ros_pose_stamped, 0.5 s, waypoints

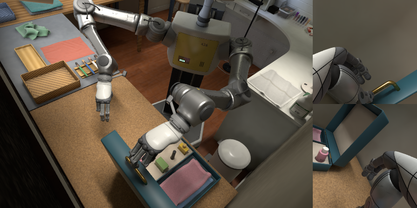R 595 -322 185, 25 6 -97, 93 24 26, 69, tips 12 8 134, 26 94 136, 7 94 135, -11 43 72. L 877 -79 410, 33 -24 -91, -75 53 -41, 24, tips 15 -30 134, 26 -70 135, 7 -70 135, -11 -43 71. Base. Camera 1165 -20 1016, -64 -9 -76, -26 96 11
right_pose: {position: {x: 0.5946, y: -0.3223, z: 0.1847}, orientation: {x: 0.607, y: 0.784, z: 0.103, w: 0.081}}
right_gripper: {position: 0.0694}
right_thumb: {thumb_x: 0.0116, thumb_y: 0.0081, thumb_z: 0.1341}
right_index: {index_x: 0.0259, index_y: 0.0936, index_z: 0.1356}
right_middle: {middle_x: 0.0071, middle_y: 0.0938, middle_z: 0.1352}
right_ring: {ring_x: -0.0105, ring_y: 0.0431, ring_z: 0.0716}
left_pose: {position: {x: 0.8774, y: -0.0789, z: 0.4099}, orientation: {x: -0.449, y: 0.869, z: -0.187, w: 0.094}}
left_gripper: {position: 0.0237}
left_thumb: {thumb_x: 0.0152, thumb_y: -0.0305, thumb_z: 0.1342}
left_index: {index_x: 0.0257, index_y: -0.0704, index_z: 0.1352}
left_middle: {middle_x: 0.0067, middle_y: -0.0704, middle_z: 0.1350}
left_ring: {ring_x: -0.0107, ring_y: -0.0432, ring_z: 0.0715}
base: {forward: 0.0000, left: 0.0000, turn_left: 0.000}

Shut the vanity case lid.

right_pose: {position: {x: 0.5950, y: -0.3228, z: 0.1846}, orientation: {x: 0.607, y: 0.784, z: 0.104, w: 0.081}}
right_gripper: {position: 0.0696}
right_thumb: {thumb_x: 0.0114, thumb_y: 0.0080, thumb_z: 0.1341}
right_index: {index_x: 0.0259, index_y: 0.0938, index_z: 0.1356}
right_middle: {middle_x: 0.0070, middle_y: 0.0939, middle_z: 0.1352}
right_ring: {ring_x: -0.0106, ring_y: 0.0433, ring_z: 0.0710}
left_pose: {position: {x: 0.8858, y: -0.0848, z: 0.3889}, orientation: {x: -0.449, y: 0.869, z: -0.187, w: 0.094}}
left_gripper: {position: 0.0208}
left_thumb: {thumb_x: 0.0153, thumb_y: -0.0318, thumb_z: 0.1342}
left_index: {index_x: 0.0257, index_y: -0.0715, index_z: 0.1352}
left_middle: {middle_x: 0.0067, middle_y: -0.0714, middle_z: 0.1350}
left_ring: {ring_x: -0.0107, ring_y: -0.0442, ring_z: 0.0715}
